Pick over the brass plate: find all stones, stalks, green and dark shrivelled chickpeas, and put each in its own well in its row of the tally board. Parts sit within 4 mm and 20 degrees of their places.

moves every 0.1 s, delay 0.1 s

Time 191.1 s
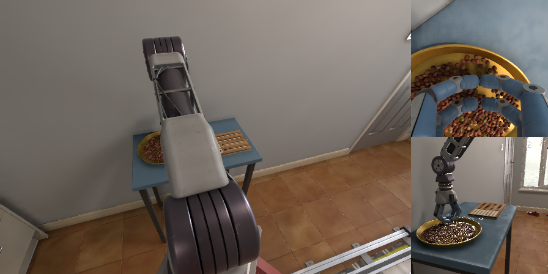C542 R455672440500600497597499475000t518493631i518508631m482509630r482491631e473542377 E431542

R497506501505515499500t500501499i500498499m500499499r500502499
R498506501504511499500t500502498i500496497m500497498r500504497
R499507501502508499500t500503498i500495497
R500506500r500503498
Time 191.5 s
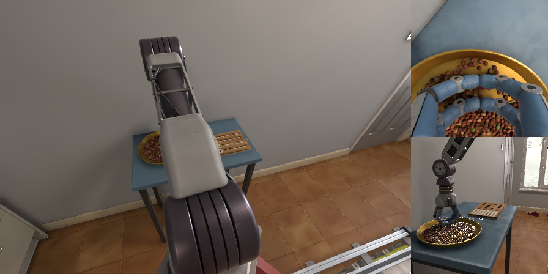C542 R454674440502600503590500457000t518494631i518507631m482507630r482494631e471542377 E431542

R500504500
Rt500500499i500498499m500499499r500501499
Rt500496499i500503499m500503500r500497500
Rt500494500i500505500m500505501r500494501
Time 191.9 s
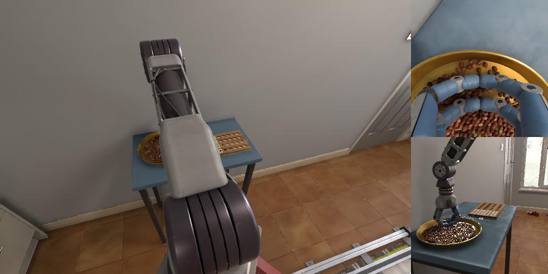C542 R454676440502600503589499454000t518493631i518506631m482507630r482494630e471543377 E431542

Ri500506500m500505501
Ri500504501
Rr500498500
hold
